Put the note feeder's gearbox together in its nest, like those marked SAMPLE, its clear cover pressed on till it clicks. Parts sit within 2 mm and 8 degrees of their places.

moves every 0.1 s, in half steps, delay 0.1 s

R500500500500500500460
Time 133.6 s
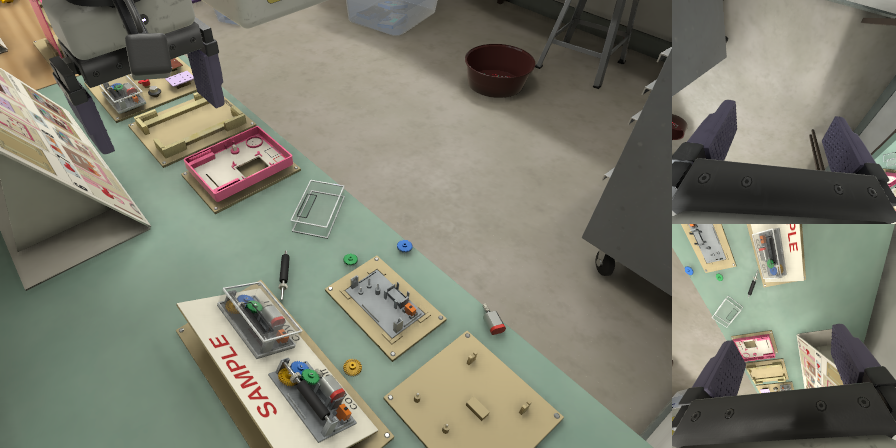C546 R460560342500600500421500438094e382527363 L651578414500600500421500438094e624548490

R506510497500492500460
R515524494500482500460
R533548487500464500500
R550574481500444500460e538504470
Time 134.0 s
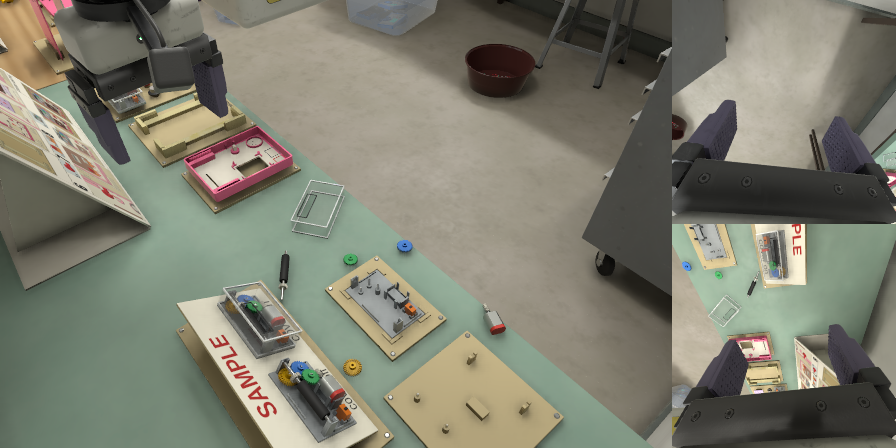C546 R462564341500600500428500431083e383527362 L651579414500600500421500438094e624548490

R560592478500428500460
R565602475500422500460
R567602475500422498460
R567604475500420498463e577510461
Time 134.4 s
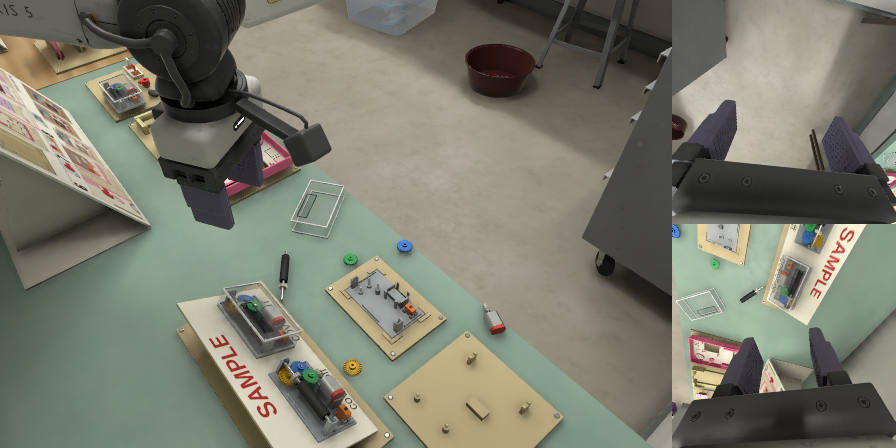C546 R477586335500600500479500402043e398528352 L651578414500600500421500438094e624548490

R567602475500420498500e582514462
R567602475500420498500e588524464
R567602475500420498500e588532468
R567604475498420500500e591538473
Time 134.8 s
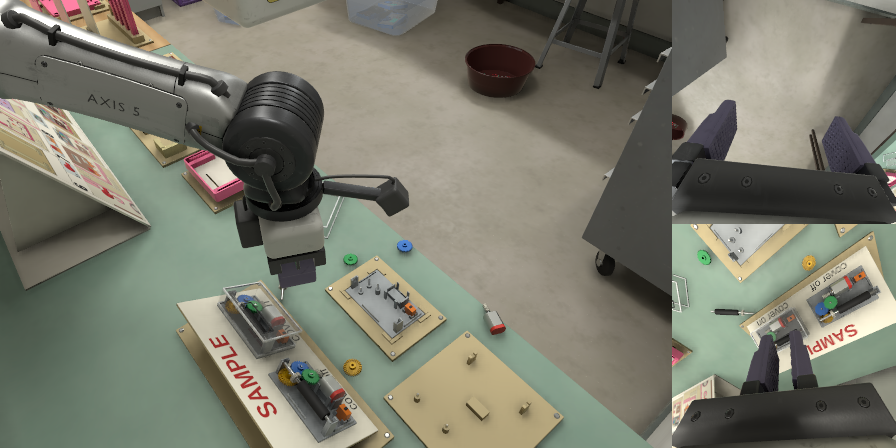C546 R489605330500600501530501405015e411531346 L651578414500600500421500438094e624548490

R563598477498424500500e586548478
R558592478500432498500e579546485
R544572482500448498500e559536492
R525550489500470498500
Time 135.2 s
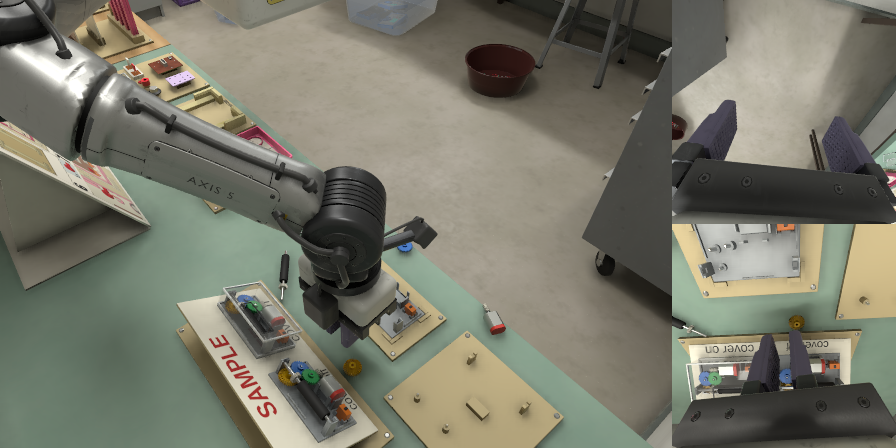C546 R502626325500600501574501432015e430540341 L651579414500600500421500438094e624548490

R509526495500488498500
R502514498
R500506500498500500500
hold
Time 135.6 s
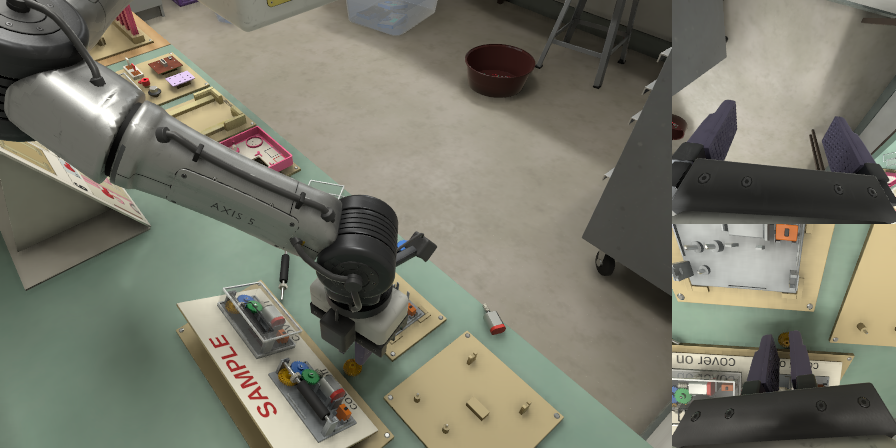C546 R504631324500600501580500439015e435544341 L651578414500600500421500438094e624549490

hold
R500500500
hold
R502510500
R502524498
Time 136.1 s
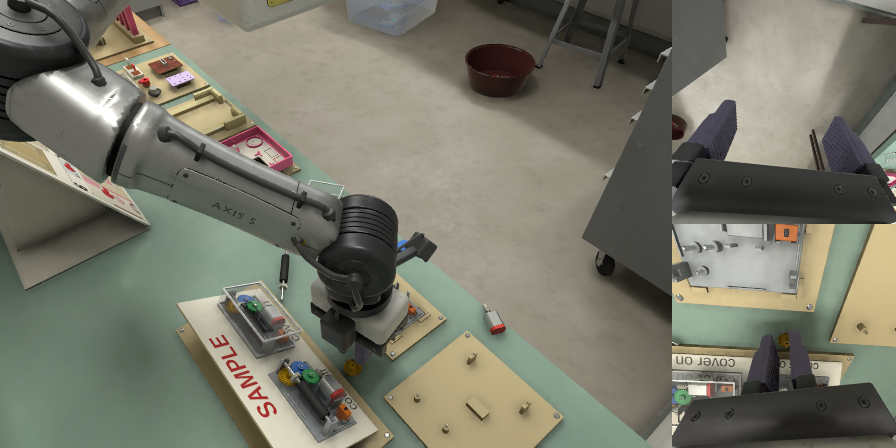C546 R504631324500600500579500439015e435544341 L651578414500600500421500438094e624549490

R500530498
R500526500
R500518500e498522500 Le502500500
R500510500500498500485e492522501 Le502500500
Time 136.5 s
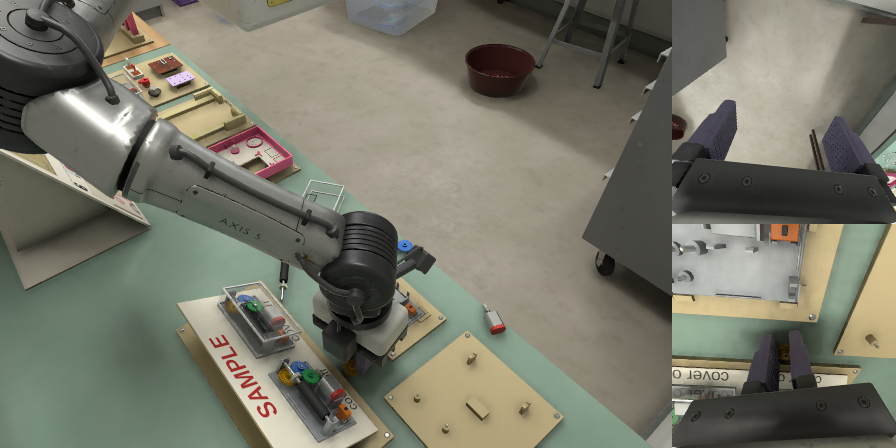C546 R504637324500600500580500439015e437548341 L651578414500600500421500438094e624549490

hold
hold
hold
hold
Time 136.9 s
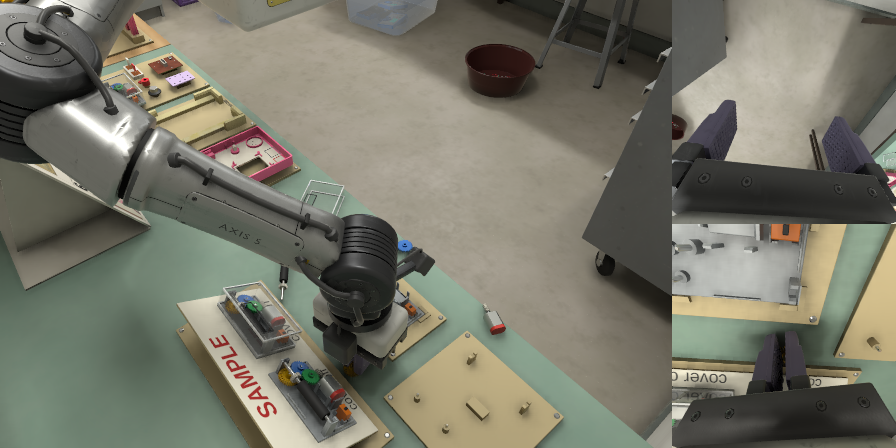C546 R504637324500600500580500440007e436550341 L651578414500600500421500438094e624549490

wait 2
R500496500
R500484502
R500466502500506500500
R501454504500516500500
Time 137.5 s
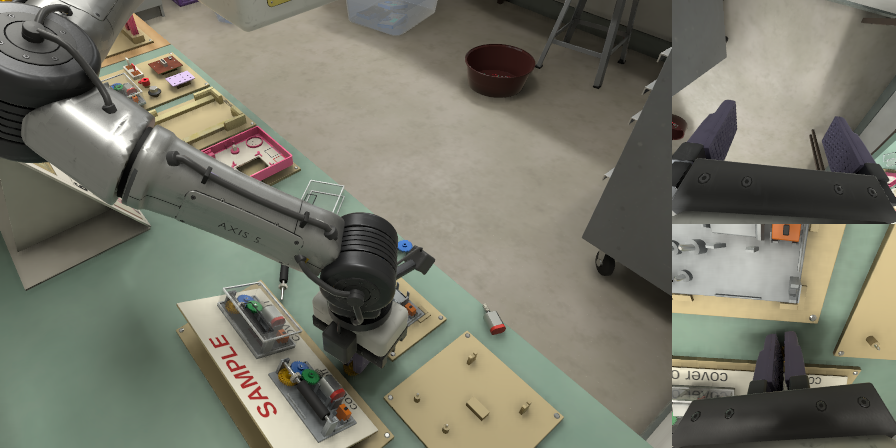C546 R504635324500600500580500440007e434549341 L651578415500600500421500438094e624549490

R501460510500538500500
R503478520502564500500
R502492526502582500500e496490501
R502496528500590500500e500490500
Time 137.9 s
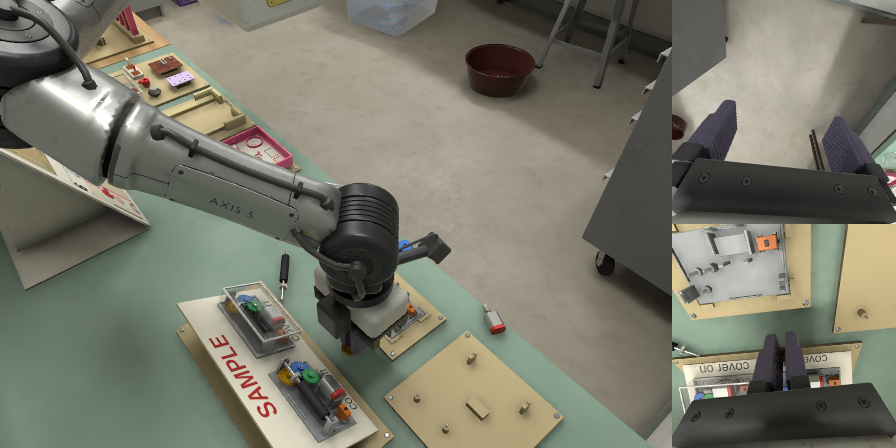C546 R505629326500600500560500420008e433546341 L651578414500600500421500438094e624549490

R504496528500594500500e500492500
R502500528500594500500e502494502
R502500528500594500500
R502498528500594502500
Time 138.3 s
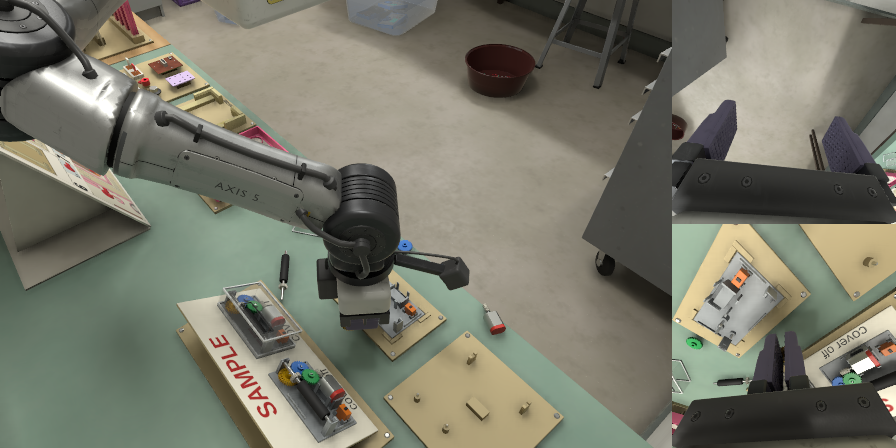C546 R505628333500600500488500401007e433544341 L651579414500600500421500438094e624550490

R502494528500596500500
R502498528500594500500e504498499
R502498528502594500500e502492500
R504500528502594500500e504498499
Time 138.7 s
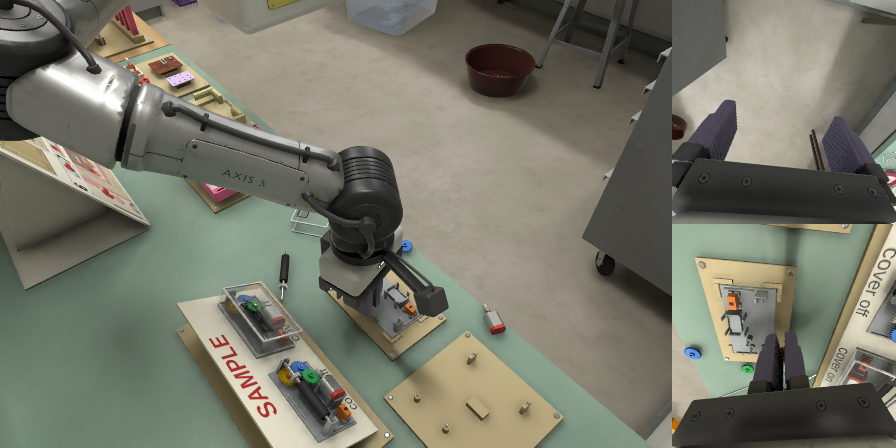C546 R505627339500600500433500425007e433544341 L651578414500600500421500438094e624549490

R502502526500584500500e502502500
R501502520500568500500e500498500
R502506512500544500500e502502500
R501510506500520500500
